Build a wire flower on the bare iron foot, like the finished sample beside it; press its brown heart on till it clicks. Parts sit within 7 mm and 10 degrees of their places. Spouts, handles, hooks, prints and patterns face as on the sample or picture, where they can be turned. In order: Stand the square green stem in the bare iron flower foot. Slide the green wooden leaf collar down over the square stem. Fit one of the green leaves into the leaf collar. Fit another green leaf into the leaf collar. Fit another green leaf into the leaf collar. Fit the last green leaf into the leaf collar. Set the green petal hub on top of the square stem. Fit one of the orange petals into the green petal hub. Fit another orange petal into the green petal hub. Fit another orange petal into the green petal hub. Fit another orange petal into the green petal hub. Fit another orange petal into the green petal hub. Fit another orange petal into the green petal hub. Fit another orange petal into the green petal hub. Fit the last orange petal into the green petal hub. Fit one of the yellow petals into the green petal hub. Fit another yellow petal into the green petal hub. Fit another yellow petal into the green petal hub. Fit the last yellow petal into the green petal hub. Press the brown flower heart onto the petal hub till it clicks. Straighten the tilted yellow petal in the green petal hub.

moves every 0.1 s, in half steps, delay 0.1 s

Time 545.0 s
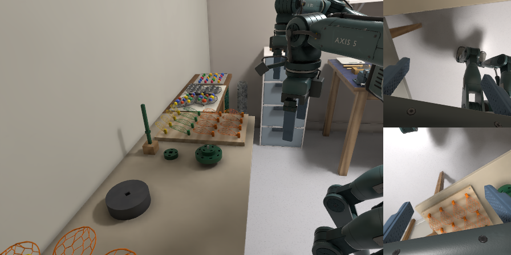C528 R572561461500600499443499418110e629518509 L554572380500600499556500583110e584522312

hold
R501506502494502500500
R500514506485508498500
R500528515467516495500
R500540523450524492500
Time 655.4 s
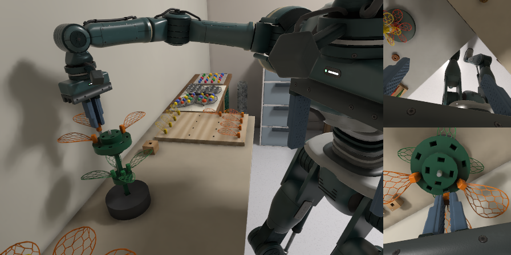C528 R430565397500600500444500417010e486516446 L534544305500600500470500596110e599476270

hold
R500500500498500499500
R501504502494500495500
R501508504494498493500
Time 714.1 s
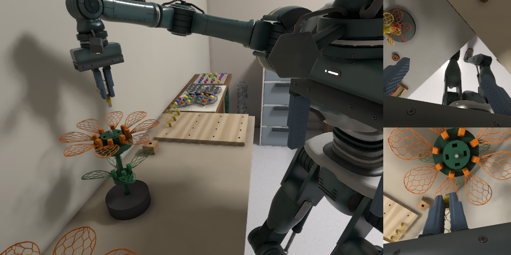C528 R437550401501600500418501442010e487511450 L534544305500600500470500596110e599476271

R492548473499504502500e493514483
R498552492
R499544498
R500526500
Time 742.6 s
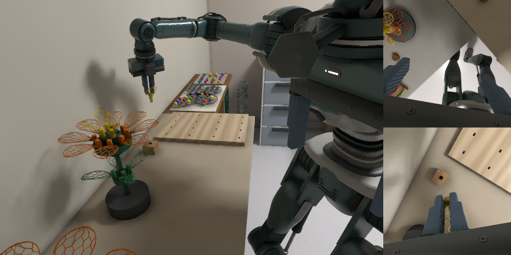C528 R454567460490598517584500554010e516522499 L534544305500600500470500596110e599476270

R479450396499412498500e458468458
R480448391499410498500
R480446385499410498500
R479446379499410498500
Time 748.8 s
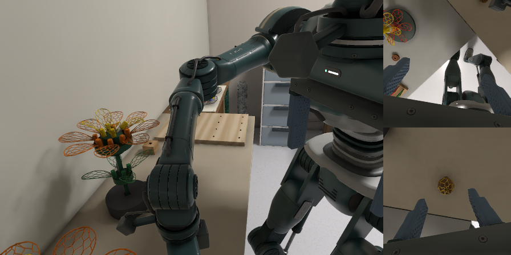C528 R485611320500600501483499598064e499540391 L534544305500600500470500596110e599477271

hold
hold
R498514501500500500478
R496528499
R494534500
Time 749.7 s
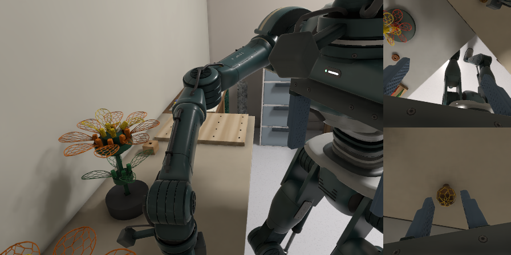C528 R483619320500600501483499598042e501545390 L534544305500600500470500596110e599477270

R500518500
R500512500
hold
hold
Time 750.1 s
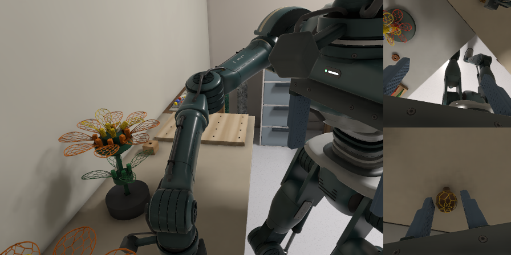C528 R483623320500600501482499598042e502547389 L534544305500600500470500596110e599477271

R500500500500500500479
hold
hold
hold
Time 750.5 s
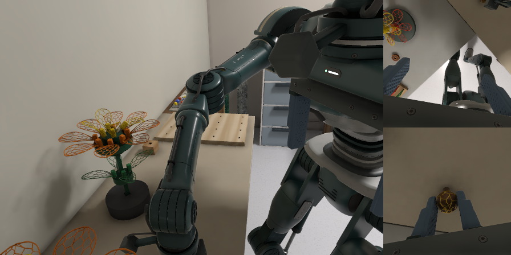C528 R483623320500600501482499598030e502547389 L534544305500600500470500596110e599477271

hold
hold
hold
R500500500500500500490
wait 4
R499482504e490482509
R496462514e477468521
R486444537500504500500e458456548
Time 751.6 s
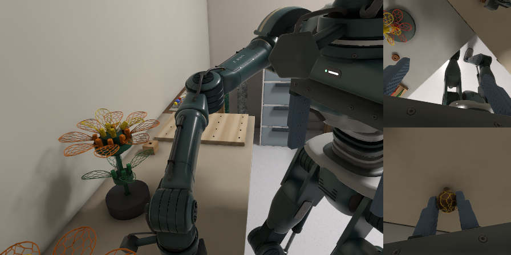C528 R483620321499600500482500598028e500544391 L534544305500600500470500596110e599476270

R478430561499506498500
R470412574499510498500
R468400576500512500500
R467394572502514499500e468434576 Le500498500
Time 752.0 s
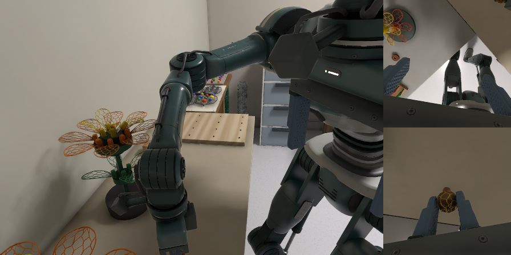C528 R479607331500600500487500599028e492536403 L534544305500600500470500596110e599477270

R465392567502514499500e479436569
R464390561502516499500e487440562
R461388559502516499500e494440556
R461388558502516499500e499442546
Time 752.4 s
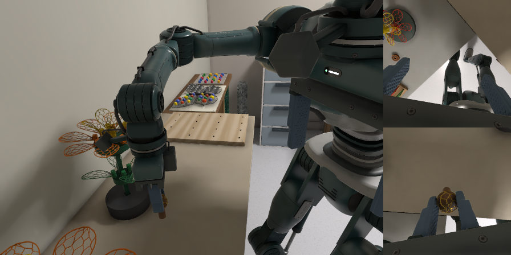C528 R471581347499600500499500600028e486519422 L534544305500600500470500596110e599476270

R460390554502516499500e504446543
R454392555500516500500
R449396559500516500500
R442408565502514499500
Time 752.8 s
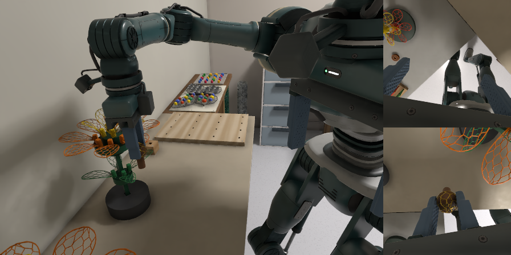C528 R462557359500600500510500599028e487509430 L534544305500600500470500596110e599477271

R434418574502512499500
R430442587500510500500e505476538
R427470599500508500500e503488547
R434500595502506499500e501504546
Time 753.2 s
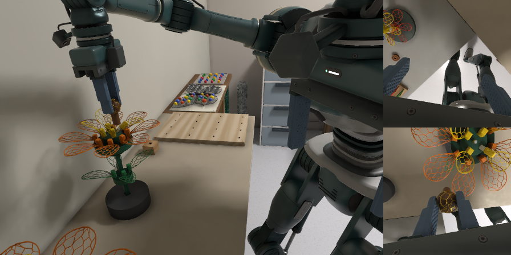C528 R449542376500600500519500598028e488504438 L534544305500600500470500596110e599477271

R447524582e498516542
R468544553
R485554527
R496552507
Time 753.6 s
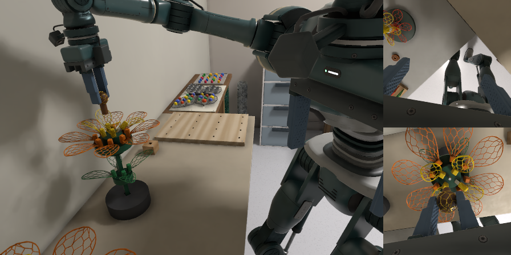C528 R439548391501600501520499598028e487509446 L534544305500600500470500596110e599476270

R501544502
R502524499
R500508500
hold
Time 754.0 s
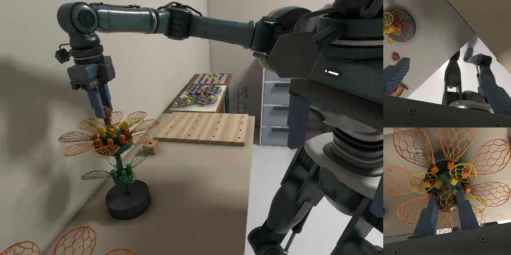C528 R439556392501600501520499598028e487512447 L534544305500600500470500596110e599476270

hold
hold
R502504499501500502500
R504508501
R502510501501500502500
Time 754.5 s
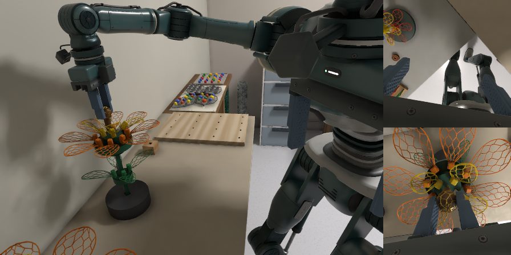C528 R439556391500600501520499598028e487512448 L534544305500600500470500596110e599476270

R502510501501500502500
R502512501501498502500
R501512502
R500510500
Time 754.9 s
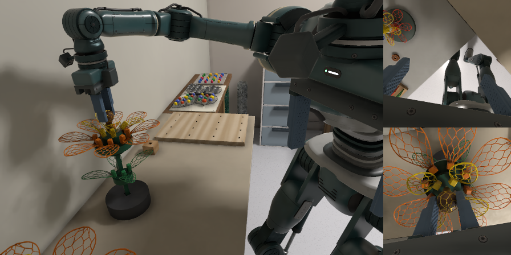C528 R440559392499600501520499598028e487513449 L534544305500600500470500596110e599476270

R500510500
R500510500
R500512500
R500512500
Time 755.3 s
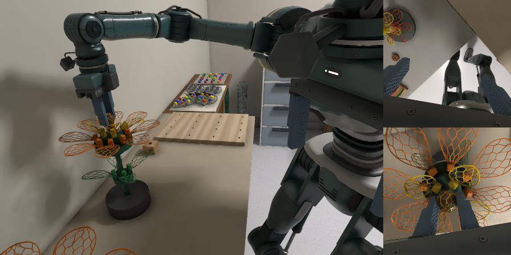C528 R440561392498600501520499598028e486514449 L534544305500600500470500596110e599476270

R500500500
hold
hold
hold
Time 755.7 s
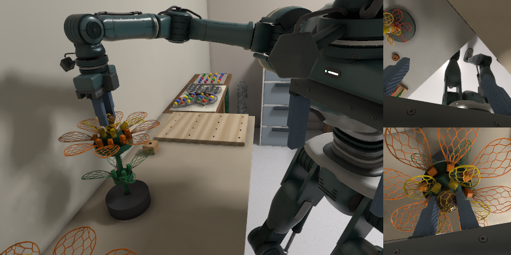C528 R440561392499600501520499598028e486514449 L534544305500600500470500596110e599476270

hold
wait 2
R500504500
R500508500
R500514500
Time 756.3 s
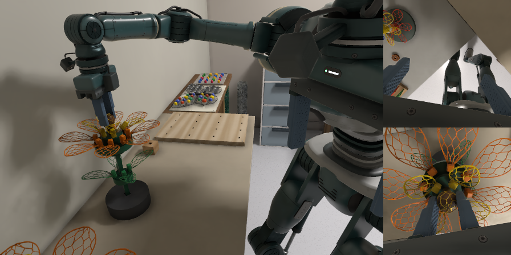C528 R440561392499600501520499598028e486514449 L534544305500600500470500596110e599476270

R500518500
R501522502
R499526502
R499530502
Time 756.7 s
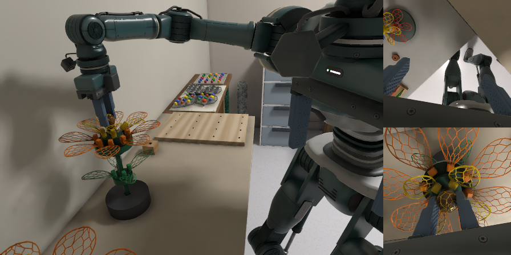C528 R440561392498600501520500598028e486515449 L534544305500600500470500596110e599476270

R498534501
hold
hold
hold
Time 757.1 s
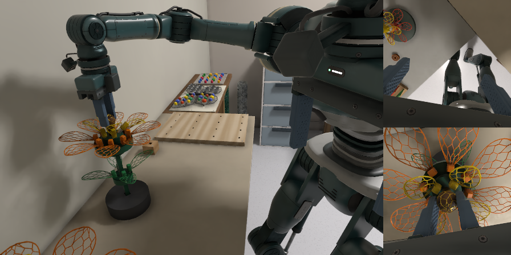C528 R440561391497600501520500598028e486515449 L535544305500600500470500596110e599476270

R499528502
R499520502500500500500
R498514501
R498506501
R500498500
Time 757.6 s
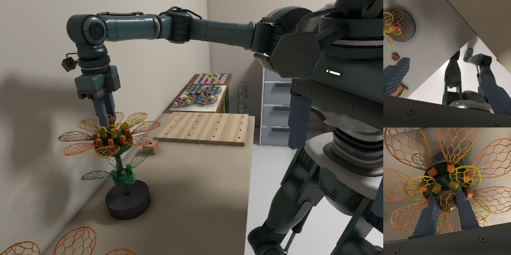C528 R440561391497600501520500598028e486515450 L534544305500600500470500596110e599477270

R500492500
R499492498
hold
hold
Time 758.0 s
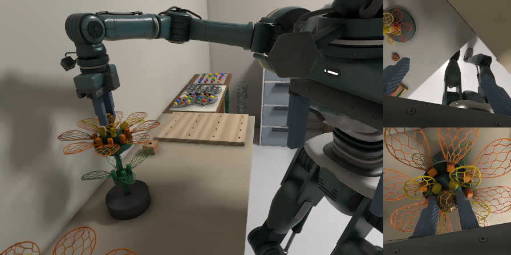C528 R440560391497600501520500598028e486515449 L534544305500600500470500596110e599476271

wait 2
R500502500
R500504500500500500510
R501504502500500500508
hold
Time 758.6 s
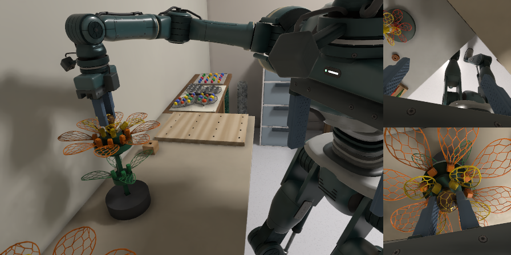C528 R440561391497600501520500598037e486515449 L534544305500600500470500596110e599476271

R500502500
R500498500
R502482499
R502460499500502500534
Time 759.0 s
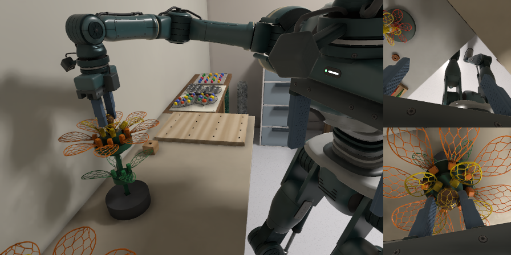C528 R440560391497600501520500598036e487514449 L534544305500600500470500596110e599476270

R504444499
R511436503e508466500
R539446513e514468527
R568458526e518478555
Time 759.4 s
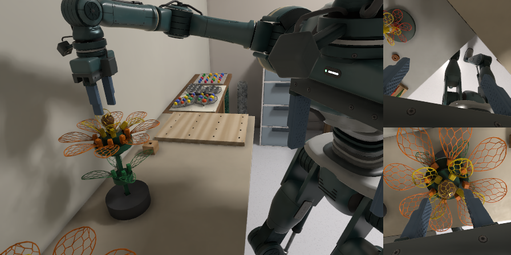C528 R442549392497600501520500598060e488508451 L534544305500600500470500596110e599476270

R593464539e524486574
R605464544e530488579
R603470545500500500500e532490572
R591474540e530492560
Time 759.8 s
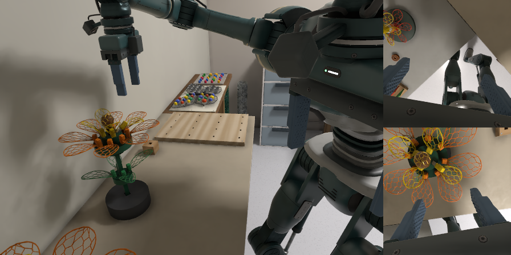C528 R459542399497600501520500598070e492506463 L534544305500600500470500596110e599476270

R569482530
R546490520
R522494510
hold
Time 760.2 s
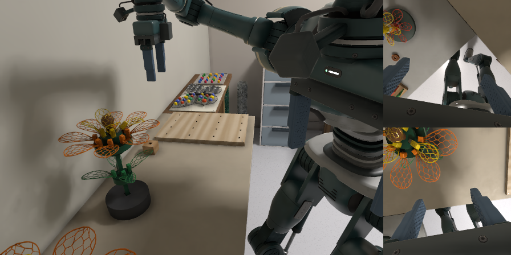C528 R474538405496600501520500598070e497505473 L534544305500600500470500596110e599476270

hold
hold
R490514501501490504488
R478528504501476510500
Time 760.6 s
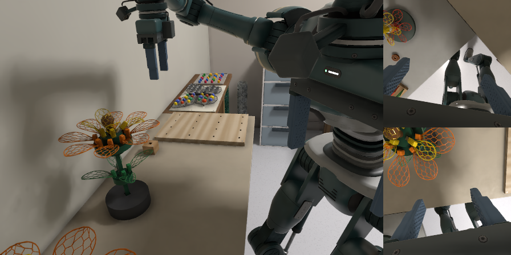C528 R474538406496600501518500598066e497505473 L534544305500600500470500596110e599476270

R468540505500460523500
R461542503501446537500
R460542499495436545500e522530548
R460540497489434547500
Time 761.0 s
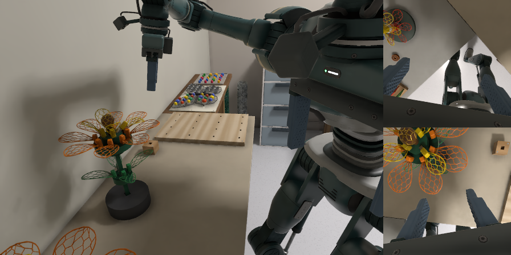C528 R466547406473596494481500598058e500511480 L534544305500600500470500596110e599476270

R461540495485438542500
R466538491486448536500
R474536489490468522500
R482532489495484510500
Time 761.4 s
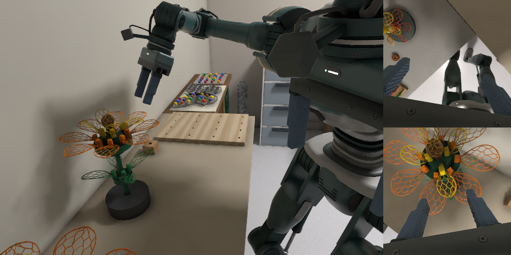C528 R459555405456585473447500585058e506520490 L534544305500600500470500596110e599476270

R489518493
R495506497
hold
hold
R495510497500500500497
